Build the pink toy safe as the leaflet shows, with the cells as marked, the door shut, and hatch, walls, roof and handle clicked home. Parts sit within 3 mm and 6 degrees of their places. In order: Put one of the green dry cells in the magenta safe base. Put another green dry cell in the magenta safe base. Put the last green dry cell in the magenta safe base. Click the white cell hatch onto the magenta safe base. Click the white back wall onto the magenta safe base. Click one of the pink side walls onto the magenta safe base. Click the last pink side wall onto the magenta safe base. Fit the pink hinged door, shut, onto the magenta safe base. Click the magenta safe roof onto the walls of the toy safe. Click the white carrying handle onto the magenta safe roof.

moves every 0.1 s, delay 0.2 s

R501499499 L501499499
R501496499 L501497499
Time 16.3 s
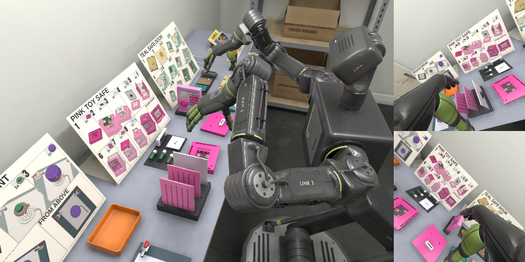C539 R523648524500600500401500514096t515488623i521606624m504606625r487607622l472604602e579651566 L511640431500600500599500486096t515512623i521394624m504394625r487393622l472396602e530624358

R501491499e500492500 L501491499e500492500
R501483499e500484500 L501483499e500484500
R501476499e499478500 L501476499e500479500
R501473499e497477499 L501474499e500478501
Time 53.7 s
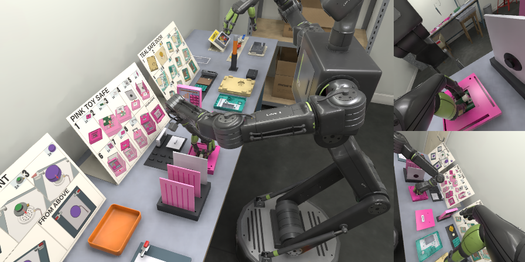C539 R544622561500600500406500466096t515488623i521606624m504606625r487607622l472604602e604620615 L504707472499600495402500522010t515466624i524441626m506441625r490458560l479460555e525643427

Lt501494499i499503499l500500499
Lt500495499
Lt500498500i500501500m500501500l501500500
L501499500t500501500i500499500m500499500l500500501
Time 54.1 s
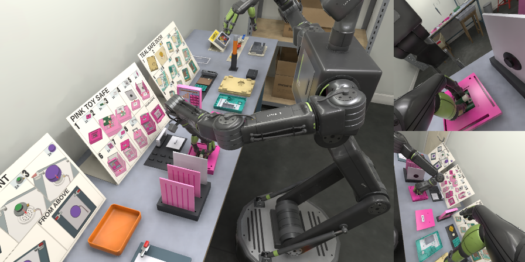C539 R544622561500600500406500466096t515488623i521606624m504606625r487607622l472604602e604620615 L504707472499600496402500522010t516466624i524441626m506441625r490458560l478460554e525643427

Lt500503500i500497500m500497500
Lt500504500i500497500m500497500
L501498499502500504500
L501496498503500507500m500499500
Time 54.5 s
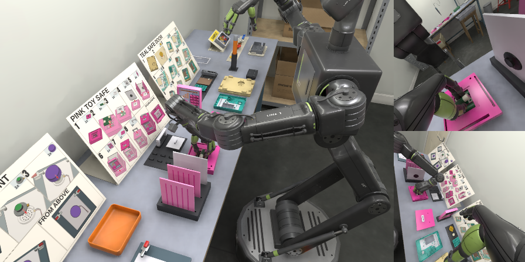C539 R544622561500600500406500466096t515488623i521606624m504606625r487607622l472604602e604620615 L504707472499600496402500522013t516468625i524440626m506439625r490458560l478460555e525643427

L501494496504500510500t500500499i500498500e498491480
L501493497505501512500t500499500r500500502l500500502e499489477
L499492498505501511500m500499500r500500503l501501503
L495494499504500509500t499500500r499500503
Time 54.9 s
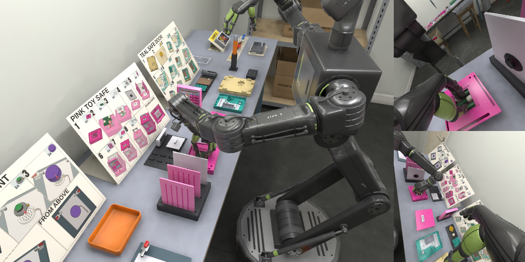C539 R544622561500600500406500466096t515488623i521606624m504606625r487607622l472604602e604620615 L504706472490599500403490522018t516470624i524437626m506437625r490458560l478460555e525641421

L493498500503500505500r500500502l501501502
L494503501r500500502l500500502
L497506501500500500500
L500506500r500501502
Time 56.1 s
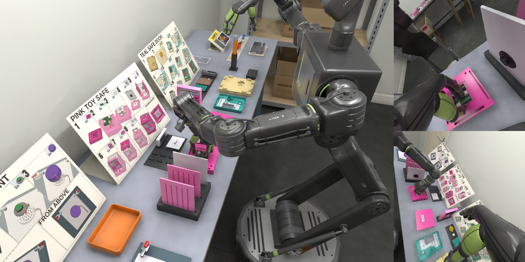C539 R544622561500600500406500466096t515488623i521606624m504606625r487607622l472604602e604620615 L501707472477597505405476522018t515470624i524438625m506436625r490460566l479461560e525640416

L500487500500497500500t500501500m500499500
L498482501500492500500i500501500
L496482502500485499500
L493485504500476498500
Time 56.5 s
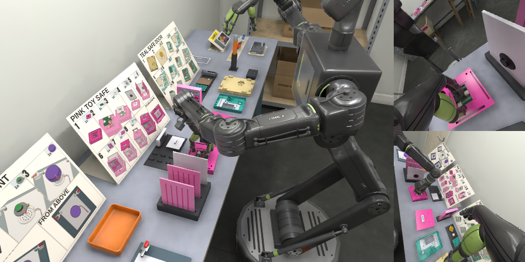C539 R544622561500600500406500466096t515488623i521606624m504606625r487607622l472604602e604620615 L501704472476597505405476520022t515472624i524433626m507435625r490460566l479461560e525639416

L491489506500468498500e500497500
L490492507500465498500e500499500
L490493506501464497500e500499497
L490494506502464497500
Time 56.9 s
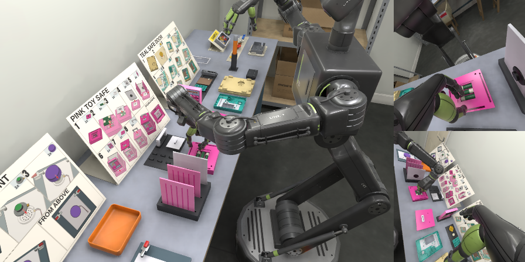C539 R544622561500600500406500466096t515488623i521606624m504606625r487607622l472604602e604620615 L498698474479598497403478487022t515471624i524435626m507435625r490460566l479461560e525637416

L489495506502463498500
L490496506502463499500
L490496505502464499500
L490497505503464499500e503499484
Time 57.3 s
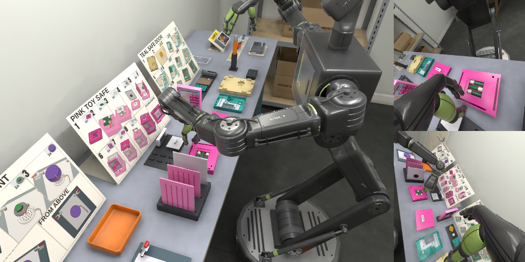C539 R544622561500600500406500466096t515488623i521606624m504606625r487607622l472604602e604620615 L493696477487599489423483438022t515471624i524435626m507435625r490460566l479461560e525637413

L489497505503464499500
L489497505503464500500
L490498506503463500500
L491499505503463500500
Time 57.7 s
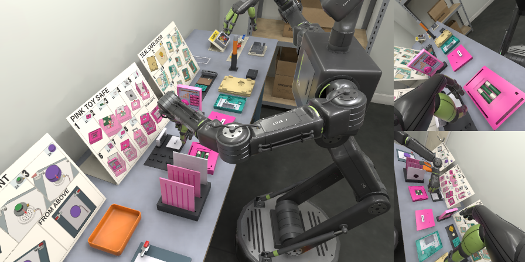C539 R544622561500600500406500466096t515488623i521606624m504606625r487607622l472604602e604620615 L488695479496599487467487407022t515471624i524435626m507435625r490460566l479461560e527637407

L491499505503464501500e502493489
L490498505503464501500e501490492
L490499505503463501500e500491496
L491500505503463502500e499493500
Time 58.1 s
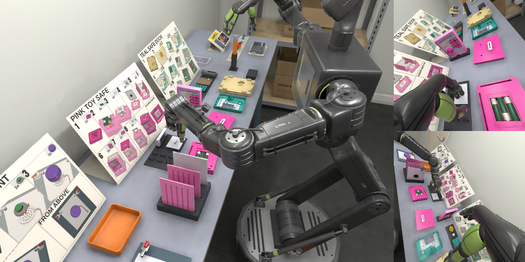C539 R544622561500600500406500466096t515488623i521606624m504606625r487607622l472604602e605620615 L483694482502600491521491403022t515471624i524435626m506435625r490460566l479461560e528636401

L491500505503464503500
L491501506503464503500
L491502506502465502500
L492503504501469502500
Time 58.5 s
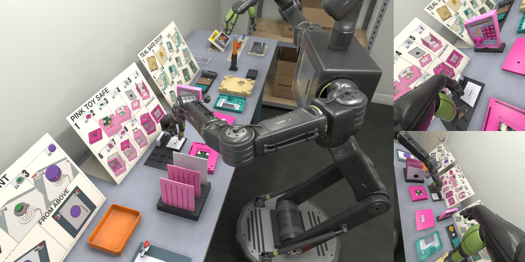C539 R544622561500600500406500466096t515488623i521606624m504606625r487607622l472604602e605620615 L479695485503600497569495427022t515471624i524435626m506435625r490460566l479461560e528633401

L495505503501476502500
L498508501500486502500e498504511
L499507500500494501500
L500503499
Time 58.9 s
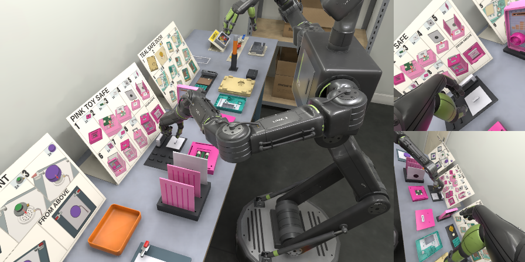C539 R544622561500600500406500466096t515488623i521606624m504606625r487607622l472604602e605620615 L475697487501600500594499465022t515471624i524435626m506435625r490460566l479461560e526636407

hold
hold
hold
hold
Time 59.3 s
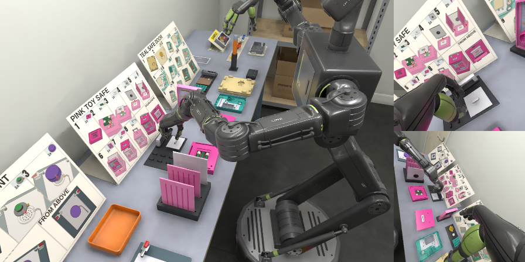C539 R544622561500600500406500466096t515488623i521606624m504606625r487607622l472604602e604620615 L475699487500600500595500470022t515471624i524435626m506435625r490460566l479461560e526637409

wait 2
L503503504t500498500i500502500m500501500
L505508508t501494499i500504499m500503499r500500498l500500498
L506515511t500499500i500502500m500501500r500500501l501500500
L506520512t500495499i500503499m500503499r500500499l501500499
L505519507t499500500i500501500m499500500r500500501l500500501
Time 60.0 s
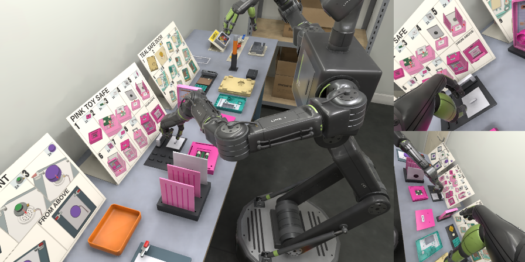C539 R544622561500600500406500466096t515488623i521606624m504606625r487607622l472604602e604620615 L475701489500600500595500470018t515469624i524437625m506436625r490460565l478461559e526638410

L503514502t500496499i500502499m500502499r500500498l500500499
L501506499t500503501i500498501m500499501r500500501l500500501
L501501499t500499500i500501500m500501500r499500500l501500500
Lt500497500m500502500r500499498l500499498
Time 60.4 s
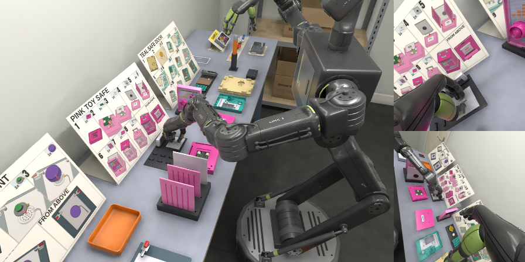C539 R544622561500600500406500466096t515488623i521606624m504606625r487607622l472604602e604620615 L477708493501600500595499470013t515466623i524439625m506438624r490460565l479461559e526643414

Lr500500497l501500497
Li500502500r500500497
L501500499t500497499m500502500r500500497l500500498
L501499499i500502500l500500498
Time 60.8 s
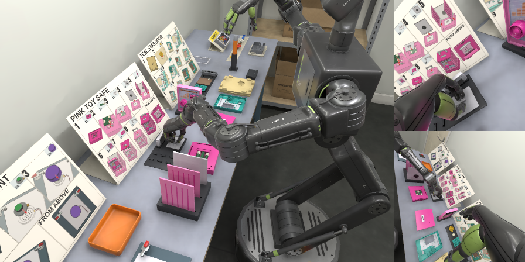C539 R544622561500600500406500466096t515488623i521606624m504606625r487607622l472604602e604620615 L477709493500600500595500470010t515465624i524440625m506440624r490459563l479460557e526643414

Lt500497499i500502499r500499497l500499498
Lm500501500l500499498
Lt500500501i500501500
Lt500501501r500499500
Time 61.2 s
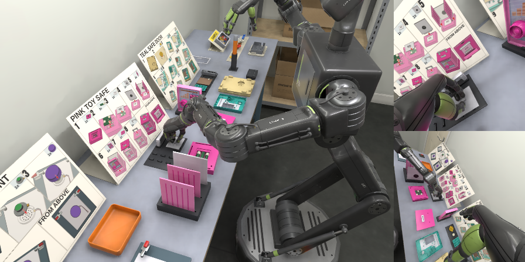C539 R544622561500600500406500466096t515488623i521606624m504606625r487607622l472604602e604620615 L477709493500600500595500470005t515462623i524442624m506442624r490459560l479460554e527643414

Lr500500501l500500501
Lt500499500i500501500
L501498499m500501500
L501493499
L502487498i500501500
L508479492e499488489
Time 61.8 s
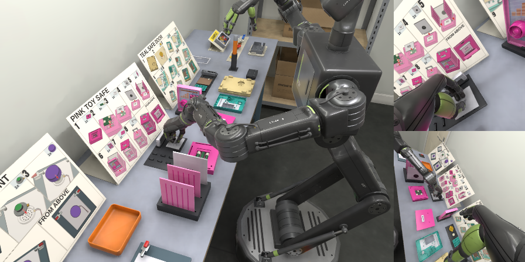C539 R544622561500600500406500466096t515488623i521606624m504606625r487607622l472604602e604620615 L477708493501600500595499470005t515462624i524443625m506442625r490459560l478460554e526643414

L517474485500499500500t500498500i500502500m500501500e500484481
L528474477500497500500e503485472
L536479470500496500500m500502500e507490466
L541487466500497500500t500497499e510493465
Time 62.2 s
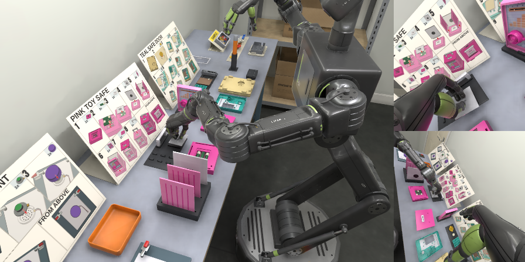C539 R544622561500600500406500466096t515488623i521606624m504606625r487607622l472604602e604620615 L482699489500600500596500471004t515462624i524443625m506442625r490459560l478460554e526638409

L541495467500497500500t501496498i499502499m500503499
L535508471500497499500t501495498i499503499
L527517478500497499500m500503499r500499499l501500499
L515518488t500495499
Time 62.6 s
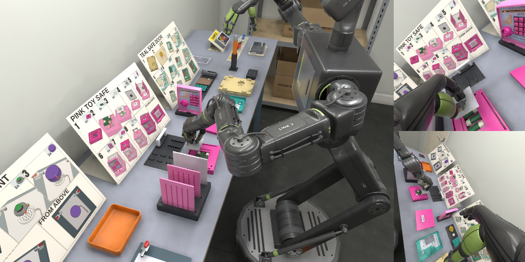C539 R544622561500600500406500466096t515488623i521606624m504606625r487607622l472604602e604620615 L499695475499600500597501476003t515462624i524444625m506443625r490459560l478460554e531636394

L506514496t500497500i500502500m500501500
L502508499
Lr500501501l500500501
Lt500495499i500503499m500503499
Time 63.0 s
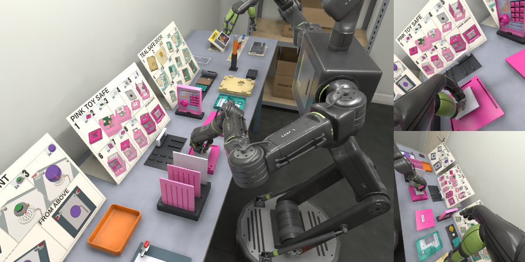C539 R544622561500600500406500466096t515488623i521606624m504606625r487607622l472604602e604620615 L504702471500600500597500478003t515462624i524444625m507444625r490458559l479460553e534640389

hold
hold
hold
hold
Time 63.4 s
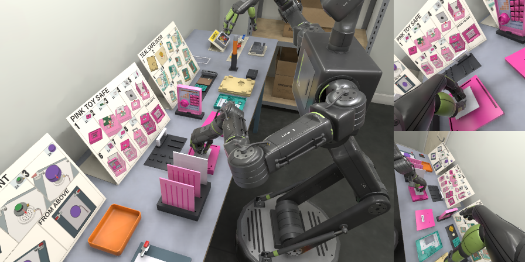C539 R544622561500600500406500466096t515488623i521606624m504606625r487607622l472604602e604620615 L504703471500600500597500478003t515462625i524445625m507444626r490459560l479460554e534641389

hold
hold
L500502499500499496500
L499504500500498493500
L499505501501498492500
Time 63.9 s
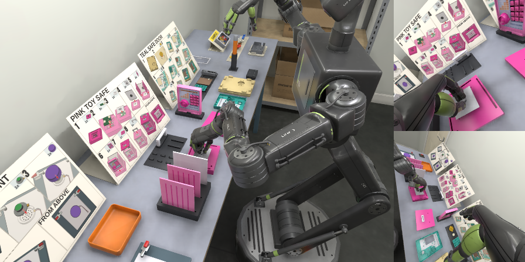C539 R544622561500600500406500466096t515488623i521606624m504606625r487607622l472604602e604620615 L504703471501600500598499478003t515462625i524445625m507444626r490459560l479460554e534641389

L499504501501497493500
L499502499501498495500
L499500498t501495498
L499499498
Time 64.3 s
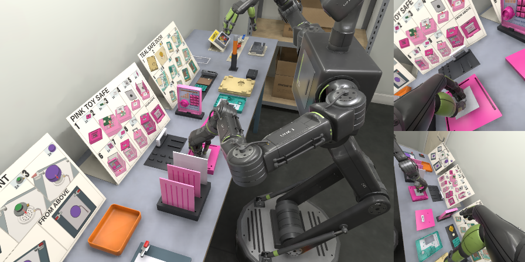C539 R544622561500600500406500466096t515488623i521606624m504606625r487607622l472604602e604620615 L504705472512599501598489481003t515462625i524445625m507444626r490459560l479460554e534641391

L499499498500500501500
L500500498498500503500
L501501499497500504500e497498505
L502502500497500505500
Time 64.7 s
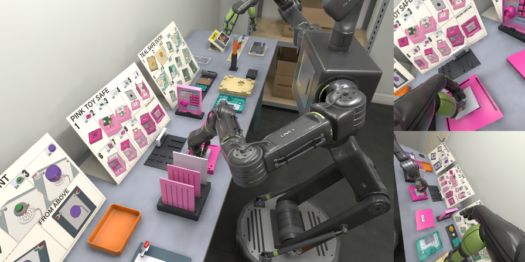C539 R544622561500600500406500466096t515488623i521606624m504606625r487607622l472604602e604620615 L503705471512599501598489481003t515462624i524445625m507444625r490459560l479460554e534641391

L502501500498500505500
L502501500499500503500
hold
L501500499
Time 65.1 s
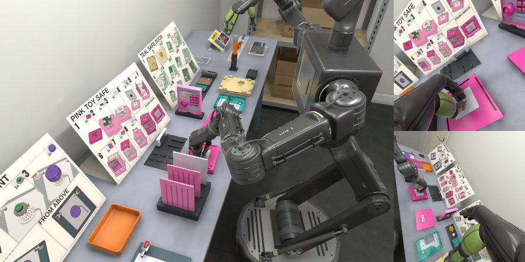C539 R544622561500600500406500466096t515488623i521606624m504606625r487607622l472604602e604620615 L503706472505600497598494482003t515463624i524445625m507444625r490459560l479460554e533641392

Lt501493498
Lt501492498
L501501499t502488496i499504499m499505498r499499499l500500499
L500502499t502483494i498506498m499507497r499499498
L500504499t502481493i498507497m499508496r500499498l500499498
L501505499t503480492i498507497r500499498l500499498
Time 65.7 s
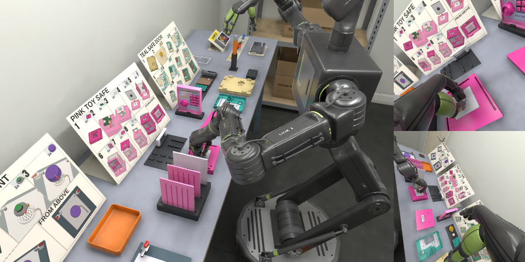C539 R544622561500600500406500466096t515488623i521606624m504606625r487607622l472604602e604620615 L503706472505600497598495482002t515462624i524445625m507445625r490459560l479460554e533641393

Lt503481492r500499498
hold
hold
hold
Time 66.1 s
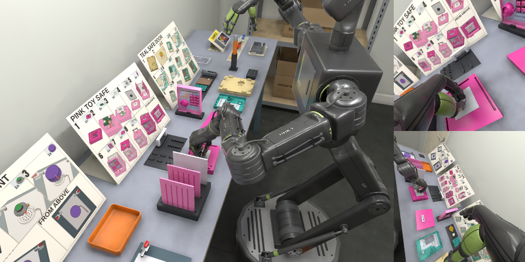C539 R544622561500600500406500466096t515488623i521606624m504606625r487607622l472604602e604620615 L503706472504600497598495482001t515462624i523446625m506446625r490457557l478459552e533642393

hold
Lt503482493i499506498r500500499l500500499
L501502498t501491497i499503499m500503498
L501500498t500501500i500499500m500499500r500500501l500500501
Lt500503500i500498500m500498500r500500501l500500501
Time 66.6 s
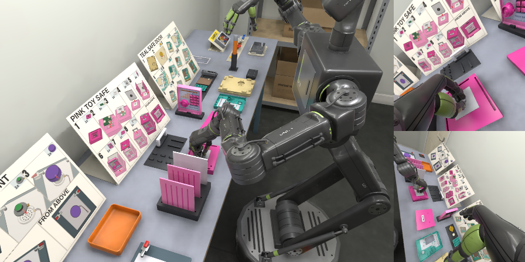C539 R544622561500600500406500466096t515488623i521606624m504606625r487607622l472604602e604620615 L503706472504600497598495482001t515462624i523446625m506446625r490457556l478458551e533642393

L500499499t500504500i500496500m500496500
L501494499t500505500i500493500m500494500r500500502l501501502
L501488499i500492501r500502503l501501504
L501483499r500501503l500500503
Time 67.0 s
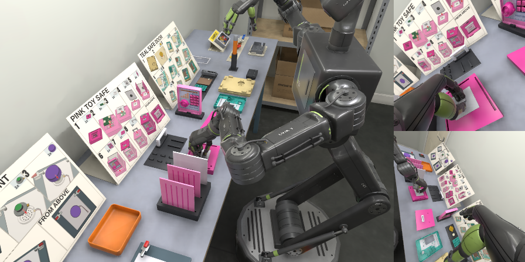C539 R544622561500600500406500466096t515488623i521606624m504606625r487607622l472604602e604620615 L503706472505600497598494482008t515466624i523443625m506442625r490457557l478459552e533641393

L500479498500498500500i500499500r500503504l500501504
L499473493500492500500r500502504l501502503e497483499
L497467487500485500500l501501503e498483497
L494463478500475501500r500500502e499485497
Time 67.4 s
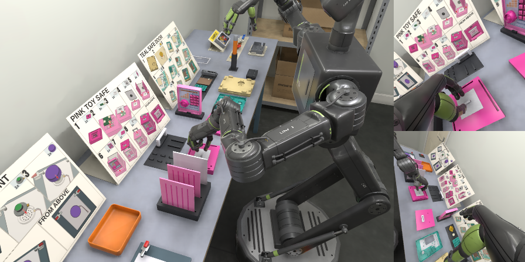C539 R544622561500600500406500466096t515488623i521606624m504606625r487607622l472604602e604620615 L503697471505600497599495487016t515469624i523438625m506438625r490461563l478461557e532636392

L493462472500468502500l500500501e498483500
L492464470500464502500r500499501l500500501
L492468469500463501500r500499501e498481501
Re501498500 L492471469499463501500r500499501e497470503
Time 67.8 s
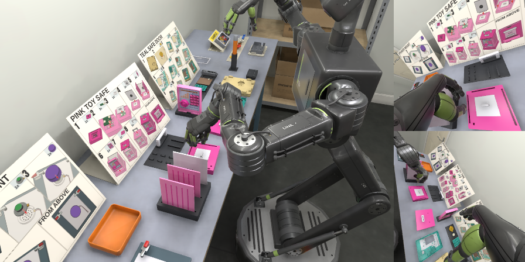C539 R544622561500600500406500466096t515488623i521606624m504606625r487607622l472604602e604620615 L501683462504600500597497524016t515469624i523438625m506438625r490461565l479461559e532631391

L491474469498463501500e498461504
L492478469498463501500e500463504
L492480469499464502500e502464505
L493490472499468501500e502471506
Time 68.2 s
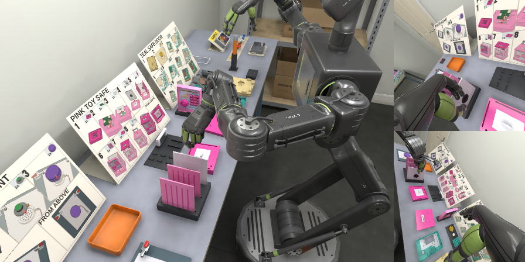C539 R544622561500600500406500466096t515488623i521606624m504606625r487607622l472604602e604620615 L497672449502600501570498571016t515469624i523438625m506438625r490460566l479461560e531619392

L494500477499474501500e501481506
L497506486499484501500e500490505
L499509494499494500500e499495505
hold
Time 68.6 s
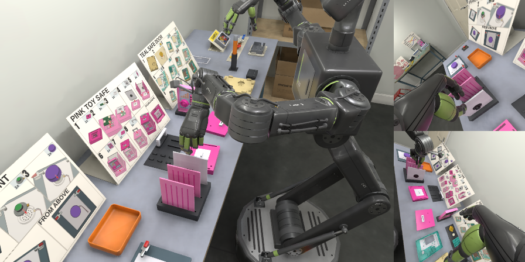C539 R544622561500600500406500466096t515488623i521606624m504606625r487607622l472604602e604620615 L494669438500600500534500594016t515469624i523438625m506438625r490460566l479461560e532607393

L501501499500500500500
hold
L501500499
hold
hold
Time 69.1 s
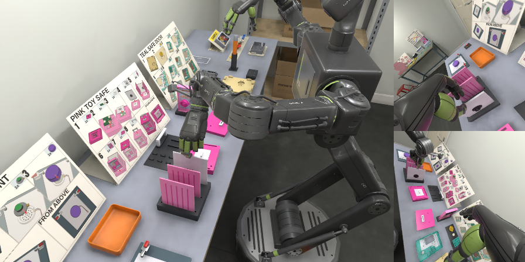C539 R544622561500600500406500466096t515488623i521606624m504606625r487607622l472604602e604620615 L494671437500600500531500595016t515469624i523438625m506438625r490460566l479461560e532606394

hold
L501503500t500498500i500499500m500501500
L501508500500499500500t501493498i500502499m500503499r500500499l500500498e498498506
L501514500t500498500i501500500m500501500r499500500l501500500e498496507
L501517501500499500500t501494498i500503500m500503499r500500498l501500499e497502506
L501515500t501491497i499504499m500504498r500500497l501500497e497506504
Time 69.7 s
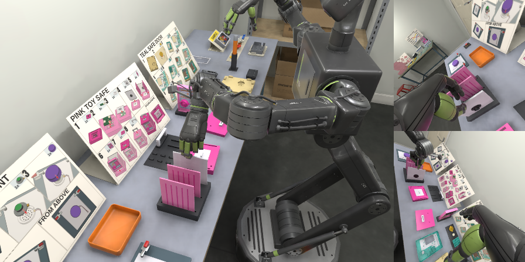C539 R544622561500600500406500466096t515488623i521606624m504606625r487607622l472604602e604620615 L494673438500600500531500595013t515466624i523438625m506439625r490460566l478461559e531606395

L501510499t500504501i500499501m500498501r500500501l500500501
L501505499
Lt499509503m500496502r500500502l500500502
L501499499t499503501r500500501
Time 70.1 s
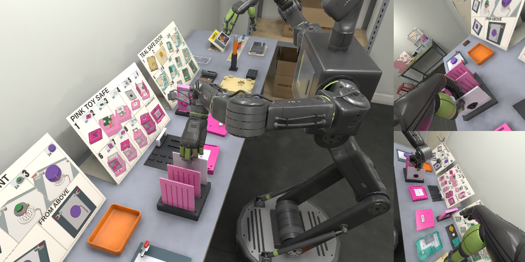C539 R544622561500600500406500466096t515488623i521606624m504606625r487607622l472604602e604620615 L494679438500600499530500595004t516460622i523441624m506442624r490460564l479461557e530607397

hold
Lt500493500i500506500m500505500
Lt500494500
Lt500494500i500506500m500506500
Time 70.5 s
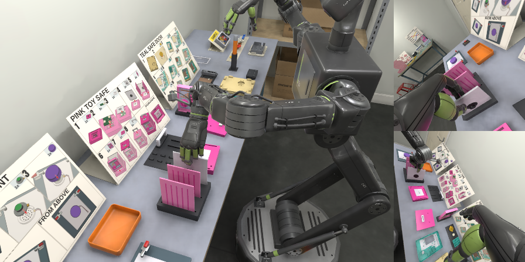C539 R544622561500600500406500466096t515488623i521606624m504606625r487607622l472604602e604620615 L494680438500600499530500595015t515468625i524438626m506438626r490460566l479461559e530608397

Lt500495500i500506500m500506500
Lt500495500i500506500m500506500
Lt500497499i499502499m500502499
Lt501491496i499504497m500503497r500500498l500500499
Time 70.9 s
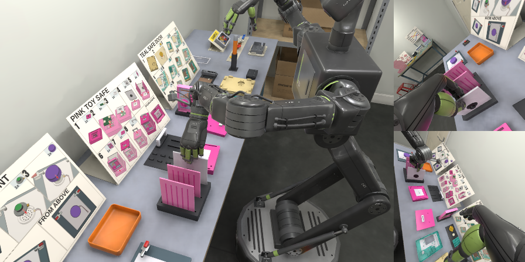C539 R544622561500600500406500466096t515488623i521606624m504606625r487607622l472604602e604620615 L494680438500600499530501595001t515462625i524446627m506446626r490460566l479461559e530608397

Lt502486494i498506497m499505496r500500497l500500497
L501498499t502485494i498507497m499506496r500500497l501500497
L501494499r500500497
L501488499r500500497l501499498
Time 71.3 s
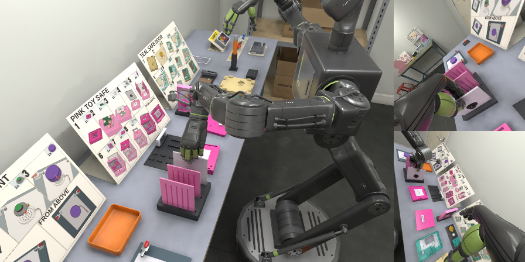C539 R544622561500600500406500466096t515488623i521606624m504606625r487607622l472604602e604620615 L494680438500600499530500595000t515460624i524446626m506446625r490460564l479461557e530608397

L501483499r500500497l500500498
L501479501501502500500t502487495r500500497l500500498
L501476509500511500500r500500497l500500498
L500475517499521500500
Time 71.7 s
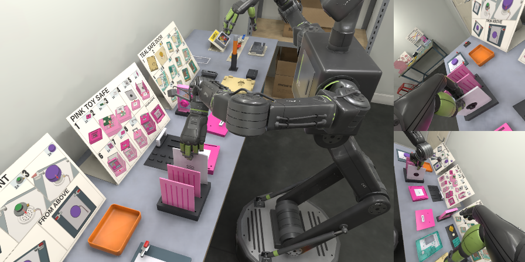C539 R544622561500600500406500466096t515488623i521606624m504606625r487607622l472604602e604620615 L494675438500600500530500595000t515460624i523446625m506446625r490460560l479460555e531606397

L500479525499530501500i499508497r500499498l500499498e503484504
L500485529500535501500e504486501
L500490530500536500500
L500493529500537500500t501487495r500499499l500499499
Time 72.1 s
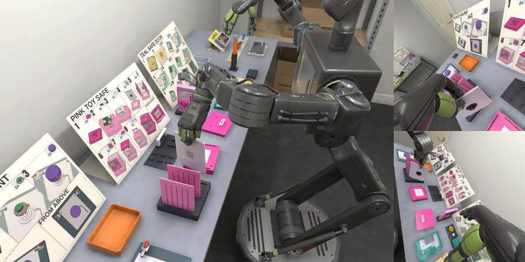C539 R544622561500600500406500466096t515488623i521606624m504606625r487607622l472604602e605620615 L494665447499600499561502579000t515460624i524446625m506446625r490459558l479460552e532600397

L500495529500537501500
L501498529500536501500e502500495
L501503529501536501500r499499499e501502495
L501506528501536501500e500507494
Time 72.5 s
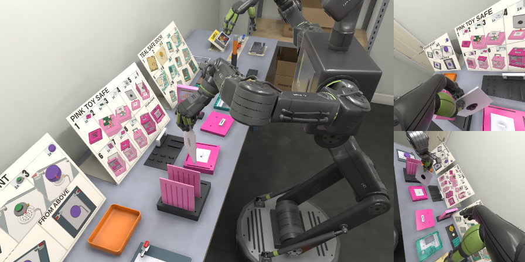C539 R544622561500600500406500466096t515488623i521606624m504606625r487607622l472604602e604620615 L493663460498600498594503535000t515460624i524446625m506446625r490458557l478459551e533598397

L500513524501531501500e498512495
L500518519501525501500e496516499
L500518510501514500500e496514499
L501514503501505500500e497510500
